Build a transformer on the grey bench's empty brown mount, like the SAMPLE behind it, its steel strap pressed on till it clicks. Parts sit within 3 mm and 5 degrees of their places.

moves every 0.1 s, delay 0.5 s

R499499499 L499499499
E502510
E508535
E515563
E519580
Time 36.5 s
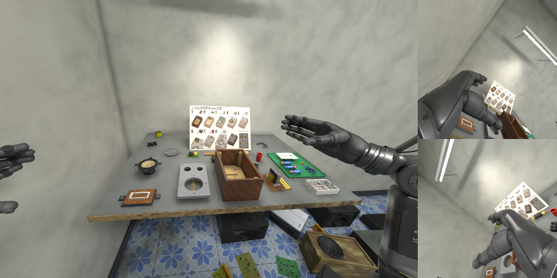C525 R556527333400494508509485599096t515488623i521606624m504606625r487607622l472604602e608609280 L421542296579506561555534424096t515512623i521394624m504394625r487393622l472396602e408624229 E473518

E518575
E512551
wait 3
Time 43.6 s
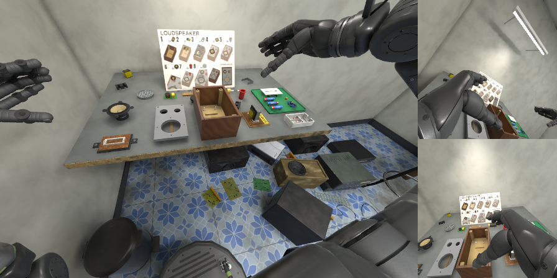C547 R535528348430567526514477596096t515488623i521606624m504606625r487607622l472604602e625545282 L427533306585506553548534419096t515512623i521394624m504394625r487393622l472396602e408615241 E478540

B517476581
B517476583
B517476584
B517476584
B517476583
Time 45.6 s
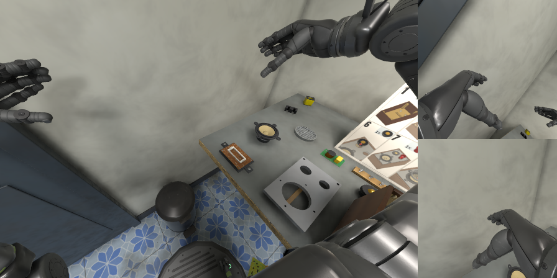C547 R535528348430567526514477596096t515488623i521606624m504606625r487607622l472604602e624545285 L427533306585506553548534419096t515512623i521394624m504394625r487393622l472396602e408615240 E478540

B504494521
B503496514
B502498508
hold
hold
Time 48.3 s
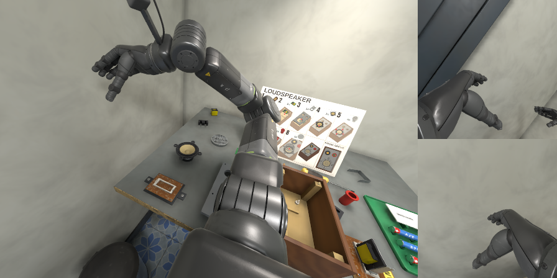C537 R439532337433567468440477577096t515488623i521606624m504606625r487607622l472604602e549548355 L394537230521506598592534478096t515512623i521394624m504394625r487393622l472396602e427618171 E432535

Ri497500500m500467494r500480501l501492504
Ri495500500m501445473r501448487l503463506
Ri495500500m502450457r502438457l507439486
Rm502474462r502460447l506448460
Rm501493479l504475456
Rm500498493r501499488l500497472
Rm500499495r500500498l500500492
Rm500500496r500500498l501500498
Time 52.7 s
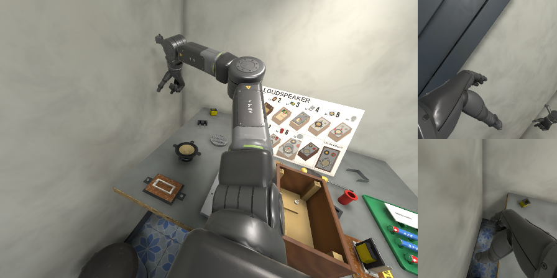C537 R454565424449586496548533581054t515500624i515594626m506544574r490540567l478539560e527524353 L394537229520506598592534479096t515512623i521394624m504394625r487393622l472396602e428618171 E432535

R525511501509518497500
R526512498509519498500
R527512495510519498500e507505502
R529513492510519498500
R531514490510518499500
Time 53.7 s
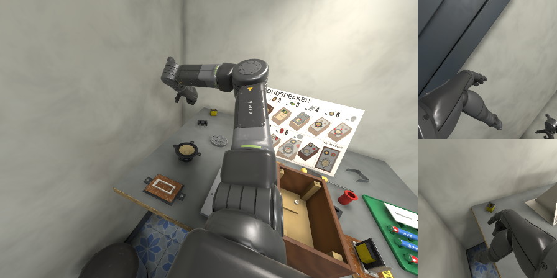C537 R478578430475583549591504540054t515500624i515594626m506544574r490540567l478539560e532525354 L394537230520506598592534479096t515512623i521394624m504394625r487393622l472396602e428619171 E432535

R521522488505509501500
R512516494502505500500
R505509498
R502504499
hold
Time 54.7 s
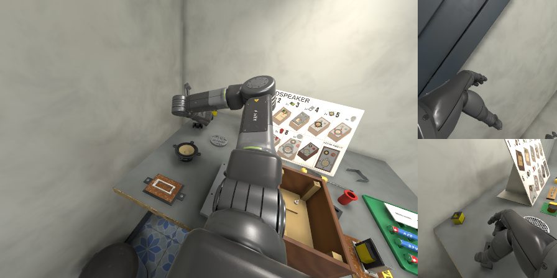C537 R503595421498571571600500502054t515500624i515594626m506544574r490540567l478539560e542534355 L394537230520506598592534479096t515512623i521394624m504394625r487393622l472396602e428619171 E432535

R488493487500500501500e495500501
R484492478500498500500
R483493473500497499500e492489498
R486498477500497499500e488486498
R491505485500497499500e488490499
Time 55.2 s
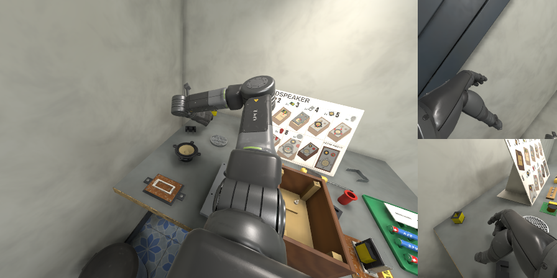C537 R501595420498571571600501501054t515500624i515594626m506544574r490540567l478539560e540534355 L394537230520506598592534479096t515512623i521394624m504394625r487393622l472396602e428619171 E432535

R495507493e493495500
R498505497
R500501499
hold
hold
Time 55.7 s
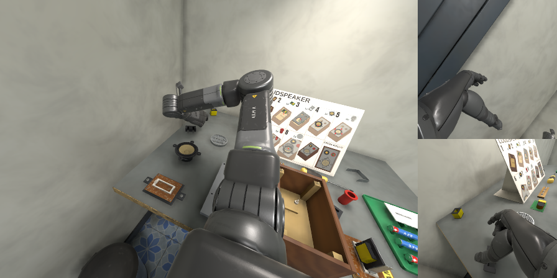C537 R495592411497571571600500504054t515500624i515594626m506544574r490540567l478539560e538530355 L394536229520506598592534479096t515512623i521394624m504394625r487393622l472396602e427618171 E432535

hold
hold
R499498498
R496497496500499500500
R492496490500497500500
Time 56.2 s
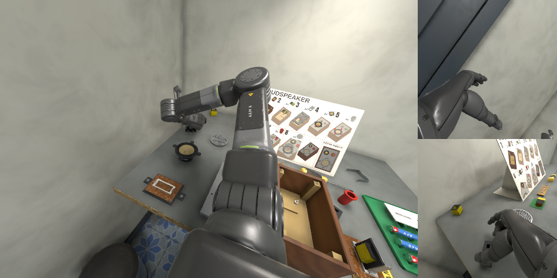C537 R493595409496571571600500506054t515500624i515594626m506544574r490540567l478539560e535529355 L394537230520506598592534479096t515512623i521394624m504394625r487393622l472396602e428619171 E432535

R490497484500496500500
R491502484500495500500
R493507488500495500500
R495508494
R498505498
R500501499
hold
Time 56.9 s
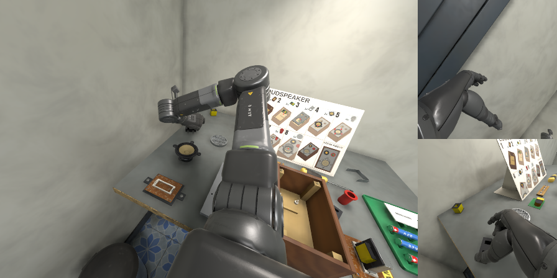C537 R491594406494571570600500509054t515500624i515594626m506544574r490540567l478539560e534528354 L394537230520506598592534479096t515512623i521394624m504394625r487393622l472396602e428619171 E432535

hold
R500503500t500501500r500500499
R500508501500499501500t501517501i501484501m500500499r500500498l501500499
R500513503t500502500i500499500m501500500r500500499l501500500
R500515503t500513500i500489500m500500499l500500499
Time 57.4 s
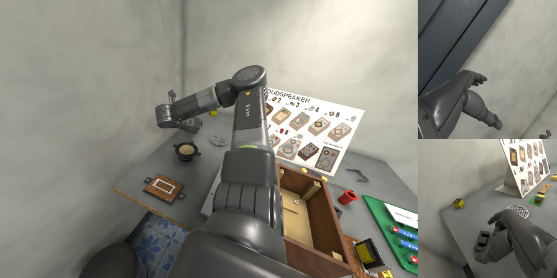C537 R488598403491571570599500514054t515500624i515594626m506544574r490540567l478539560e533528355 L394537230520506598592534479096t515512623i521394624m504394625r487393622l472396602e428619171 E432535

R500513503t499494499i499506499m500500501r500500501l500499500
R500510502i500504499
R500504500t500492499
Rt500497500
Rl500501500
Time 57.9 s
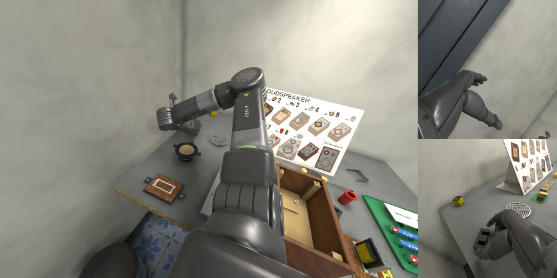C537 R488602404489571570599501514043t516508625i515587626m506544574r490540565l479539559e533530355 L394537230520506598592534479096t515512623i521394624m504394625r487393622l472396602e428619171 E432535

hold
hold
R500499500t500505500i500494500
R500500500
Ri500494500
Rt500504500i500495500
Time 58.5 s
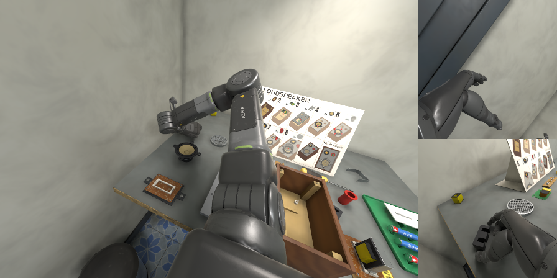C537 R488605405489571570599501514049t515503624i515590625m506544575r490540566l478539559e531531356 L394537230520506598592534479096t515512623i521394624m504394625r487393622l472396602e428619171 E432535

Rt500504500i500495500
Rt500504500i500495500
Rt500504500i500495500
Rt500504500i500499500
Rt500505500i500495500m500500499r500500499
Rt501514499i501485498m500500497r500500497l501500498
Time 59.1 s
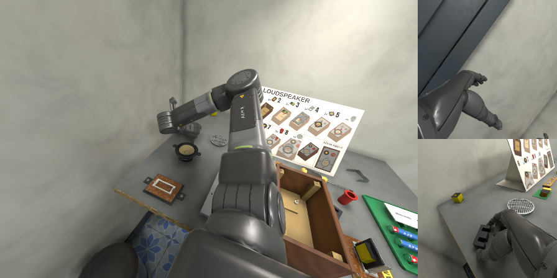C537 R488606405489571570599501514039t515509624i515582625m506544575r490540566l478539559e530532356 L394537230520506598592534479096t515512623i521394624m504394625r487393622l472396602e428619171 E432535

R501496499t502524496i503475495
R501491498t502525495i503474494m500500497r500500497l501500497
R500482497499500500500t502528495i503473494m500500497r500500497
R498473494497500501500t502527495m500500497r500500497l500500498
R493465485491501504500m500500497r500500497l500500498
R488462476485501507500m500500497r500500497l500500498
R484464467482501508500e510480490
R483469462481500507500m500500497r500501498l500501498e501473488
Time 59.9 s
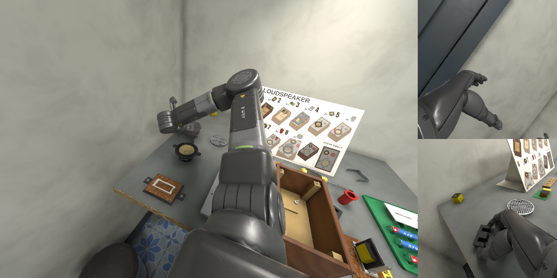C537 R488604405489571569599501515033t515513624i515578625m506544571r490540563l479540557e532531356 L394537230520506598592534479096t515512623i521394624m504394625r487393622l472396602e428619171 E432535

R483474459480501506500e497472487
R484477457479501505500m500500497r500501498l500501498e497479490
R485481456479501504500e495479489
R487484456479501504500e494483491
R488488456479502503500m500501499r499501499l500501499
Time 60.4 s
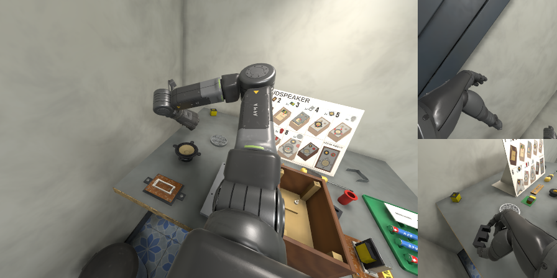C537 R483589394483583553598512512033t515513625i515578625m506544567r490540559l479540554e537522351 L394537230520506598592534479096t515512623i521394624m504394625r487393622l472396602e427619171 E432535

R490491456479502502500
R491494456479502502500e494492496
R493496458479503501500r500502500e494491496
R495498459478504500500e494497499
R497501460478504500500
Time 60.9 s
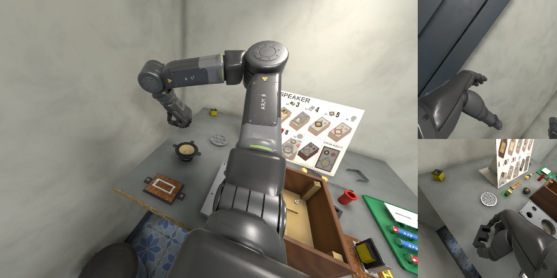C537 R475580372477595522597523504033t515513625i515578625m506544563r490541557l478541551e535513347 L394537230520506598592534479096t515512623i521394624m504394625r487393622l472396602e428618171 E432535

R498504462479504499500
R499506463479504499500
R501508464479505498500
R503510466480506498500
R504513469480506498500
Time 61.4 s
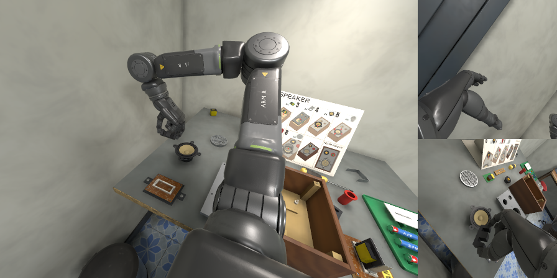C537 R472578353475597492597524492033t515513625i515578625m506545563r490543556l478542551e533510346 L394537230520506598592534479096t515512623i521394624m504394625r487393622l472396602e428619171 E432535

R505516471480507498500
R505519474480507498500
R506521478481507498500
R506521483485506498500
R504519488490504498500
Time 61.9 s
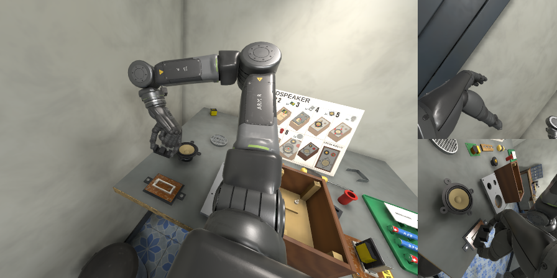C537 R472581333475589461596517477033t515513625i515578625m506545563r490543556l478542551e532516349 L394537230520506598592534479096t515512623i521394624m504394625r487393622l472396602e428618171 E432535

R502514493495502499500
R501509497
hold
hold
hold
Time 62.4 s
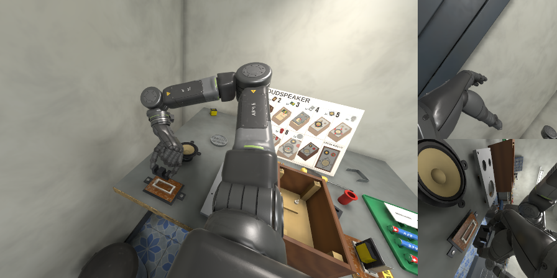C537 R474591320472572437593502462033t515513625i515578625m506545563r490543556l478542551e534528355 L394537230520506598592534479096t515512623i521394624m504394625r487393622l472396602e427618171 E432535

hold
R502499498
R503500498
R503502498
R503503498
R502504498499500500500
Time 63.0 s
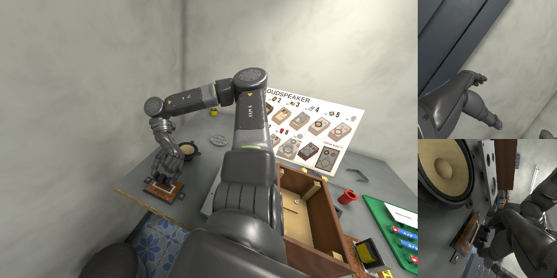C537 R474595319472571435592501461033t515513625i515578625m506545563r490543556l478542551e533530355 L394537230520506598592534479096t515512623i521394624m504394625r487393622l472396602e428618171 E432535

R501504498
R500504499
R500504499
R500504499
R500504499
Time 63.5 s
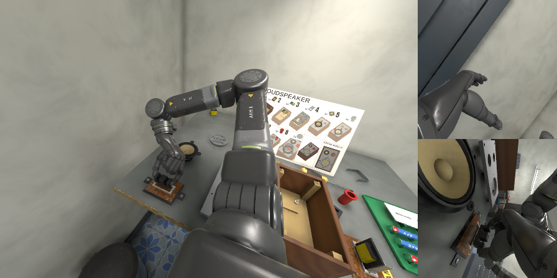C537 R475596319472571435592501461033t515513625i515578625m506545563r490543556l478542551e534531355 L394537230520506598592534479096t515512623i521394624m504394625r487393622l472396602e428618171 E432535

R500504499
R500503499
R501502499
hold
hold
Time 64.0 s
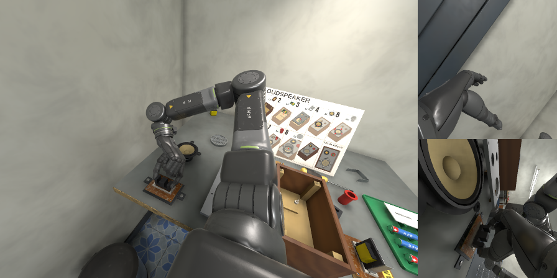C537 R475599319472570434592500461033t515513625i515578625m506545563r490543556l478542551e534531356 L394537230520506598592534479096t515512623i521394624m504394625r487393622l472396602e428618171 E432535

hold
Rt501514499i501486498
Rt499500500i500499500
R500498499t500499500i500501500
Rt500499500i500502500
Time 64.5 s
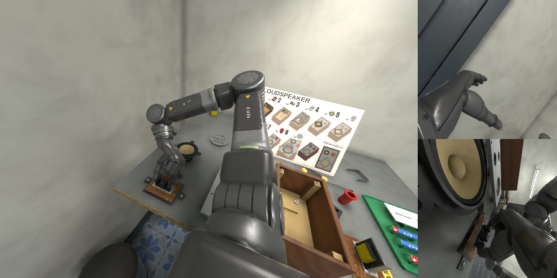C537 R475600319472570434592500461033t515513624i515578625m506545563r490543556l478542551e533532356 L394537230520506598592534479096t515512623i521394624m504394625r487393622l472396602e428618171 E432535

R500496500t500499500i500502500
R501492501t500498500i500502500
R502484504501500500500t500493500i500508500m500499504r500498503l500499503
R502476508502500501500i500509500m500499506r500499503
R501470517508499503500m500500506r500498506l501498506
R499468526514499504500m500500506r500499504l501499503
R499472536519498504500m500500505r500500504l500500503
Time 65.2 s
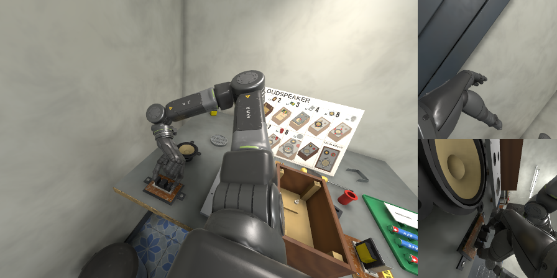C537 R475600319472570434592500461038t515510625i515581626m506545563r490543556l478542551e534532356 L394537230520506598592534479096t515512623i521394624m504394625r487393622l472396602e428618171 E432535

R499479543520498504500m500500504r500500502l500500502
R502485549520498503500r500500502
R505488552520499502500r500500502e502483492
R508491553520498502500m500500501r500500502l501500501e501479490
R510493553519498501500r500499501e499475488
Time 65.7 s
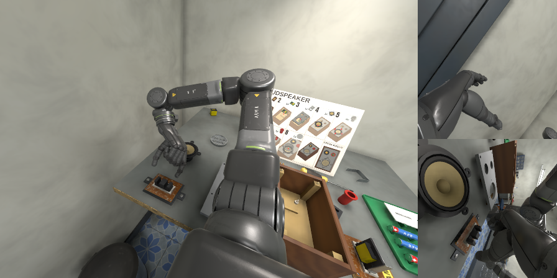C537 R475588328470577444592509463048t515503625i515590626m506544571r490541562l478540556e539527353 L394537230520506598592534479096t515512623i521394624m504394625r487393622l472396602e427618171 E432535

R513494553518498500500r500499501e497478489
R515495553518498499500l500499501e498485492
R516497553518498498500
R517499553517498498500
R519500552517498497500
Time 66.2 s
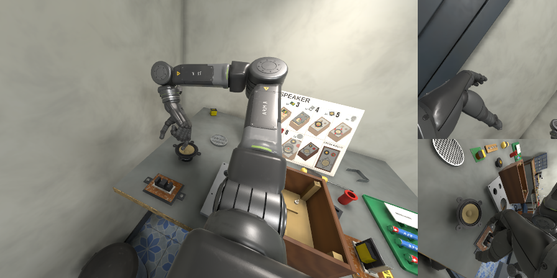C537 R477582352467589468592524470049t515503625i515590626m506544574r490541565l478540558e540521350 L394537230520506598592534479096t515512623i521394624m504394625r487393622l472396602e428618171 E432535

R521500552516497496500
R521500551516497496500
R522501551516497496500
R522502550516496496500
R524503551515496495500
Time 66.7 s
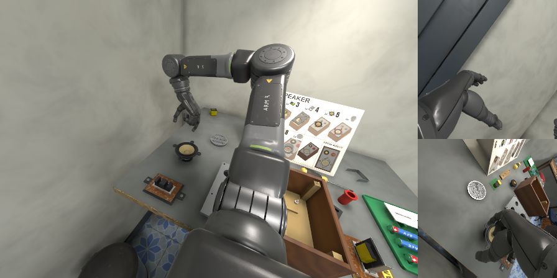C537 R484581380469595494594530481049t515503625i515590626m506544574r490540566l479539560e540515347 L394537230520506598592534479096t515512623i521394624m504394625r487393622l472396602e428618171 E432535

R524504550515496494500
R525506550515495494500
R525506549515495494500
R526507549515494493500
R527509549516494493500
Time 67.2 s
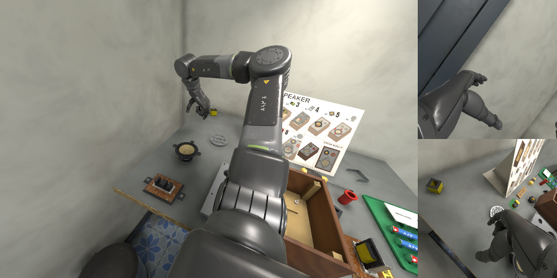C537 R495581406474595518596527494049t515503625i515590626m506544574r490540566l479539560e540516348 L394537230520506598592534479096t515512623i521394624m504394625r487393622l472396602e427618171 E432535

R527511549516493492500
R526514546516493492500
R524516541515492492500
R518517531511494494500
R511515520507496496500
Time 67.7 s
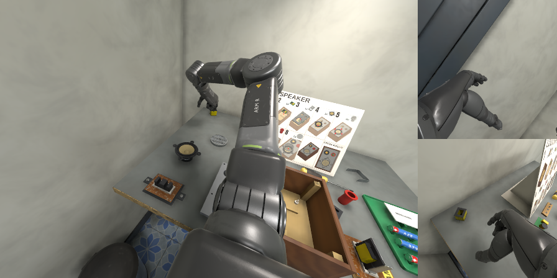C537 R507583432481590539598518507049t515503625i515590626m506544574r490540566l479539560e538520350 L394537229520506598592534479096t515512623i521394624m504394625r487393622l472396602e427618171 E432535

R505511511
R502507505
hold
hold
hold
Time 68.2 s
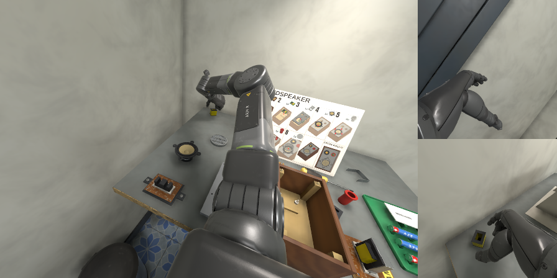C537 R519590455486581557598502521049t515503625i515590626m506544574r490540566l479539560e536529354 L394537229520506598592534479096t515512623i521394624m504394625r487393622l472396602e427618170 E432535

R500504500t500501500i500498500
R499509501500499500500t500504500i500496500
R499514502i500496500
R499516502t500503500i500496500
R499514502t500503500i500497500
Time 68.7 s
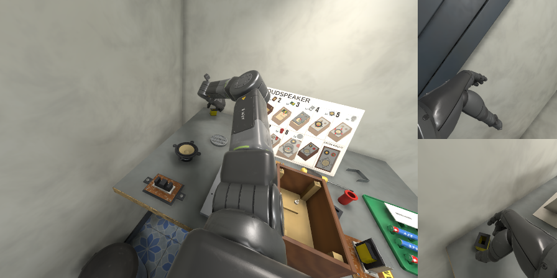C537 R521593458486579559597500522049t515503625i515590626m506544574r490540566l479539560e534532356 L394537229520506598592534479096t515512623i521394624m504394625r487393622l472396602e427618171 E432535

R499509501t500503500
R499504500t500503500
R500500499t501505500i501494500m500500499r500500499l500500499
Rt501500500i500499500m500499500r500501500l501500500
Rt500504500i500495500r500500499
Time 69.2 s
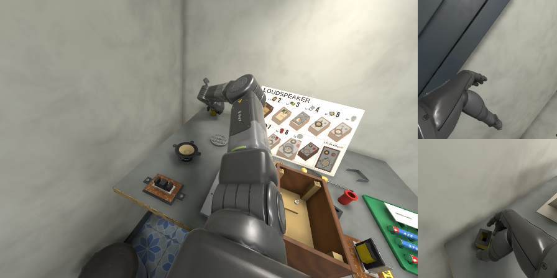C537 R520600460486579559597500523042t515507625i515584626m506544574r490540566l479539560e532536357 L394537229520506598592534479096t515512623i521394624m504394625r487393622l472396602e427618170 E432535

Rt500499500i500503500r500500501
Rt500504500i500495500
R500499499t500504500i500495500m500501500
Ri500495500
Rt500504500i500495500r500500499
Rt500504500i500494500
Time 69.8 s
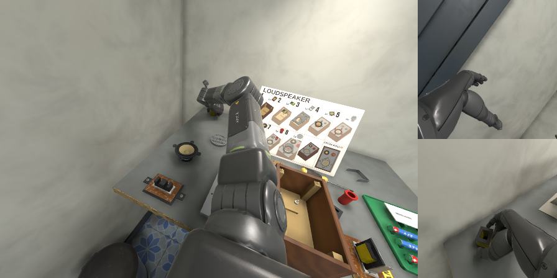C537 R520602460486579559597500523034t515512625i515580626m506543574r490540566l479539560e531537357 L394537229520506598592534479096t515512623i521394624m504394625r487393622l472396602e427618171 E432535

Rt500504500i500494500
Rt500505500i500494500
Rt500505500i500499500
Rt500503499i500496499
Rt500506499i501492498m500500498r500500499l500501499
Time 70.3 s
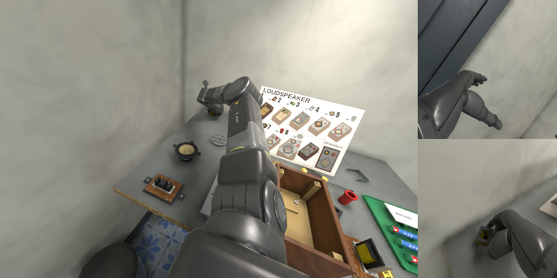C537 R520602460486579559597500523027t515517625i515574626m506544574r490540566l479539560e531537357 L394537229520506598592534479096t515512623i521394624m504394625r487393622l472396602e427618170 E432535

R501497499t500510498i501487497m500500497r500500497l500500497
R501494499t500512498i501487497m500500497
R500488496501501500500t501513497m500500497r500500497l501500497
R499480493501503501500m500500497r500500497
R496476485503507503500m500500497r500500497l501501498
R494478474505512505500t502512498m500500497r500500497l500500498
R492481463507516507500
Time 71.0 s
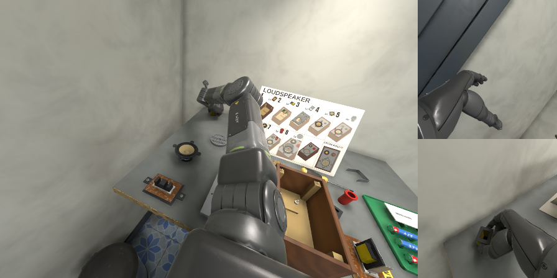C537 R520602460486579559597500523021t515520625i515569625m506544572r490540564l479539558e531537357 L394537229520506598592534479096t515512623i521394624m504394625r487393622l472396602e427618170 E432535

R490482456507517508500m500500497r500501497l500500498e510476490
R489484451507518508500
R487486448506519508500m500500497l500501498
R486487446505519509500t501512498m500501498r499501499
R485487445504519509500
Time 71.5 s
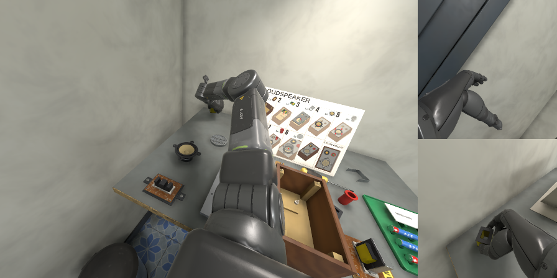C537 R518593453489576565599504512021t515520624i515569625m506544567r491540560l479539554e534528354 L394537229520506598592534479096t515512623i521394624m504394625r487393622l472396602e427618170 E432535

R484488445504519509500
R484490445503519509500m500500499r500501499l500501499
R483490444502519510500
R483491443501519510500
R482491444500519510500
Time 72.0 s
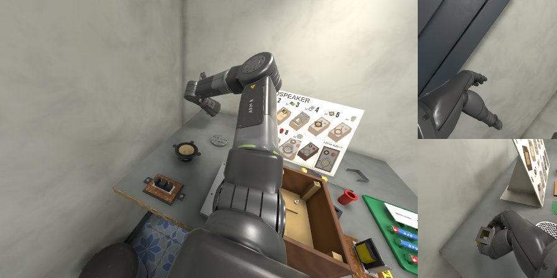C537 R512587429501567574597519482021t515520624i515569625m506545564r490541557l479540552e537517349 L394537229520506598592534479096t515512623i521394624m504394625r487393622l472396602e428619171 E432535

R482492444500519509500
R482493445499519509500
R482494445498519509500
R481494446496519509500
R481495447495519509500
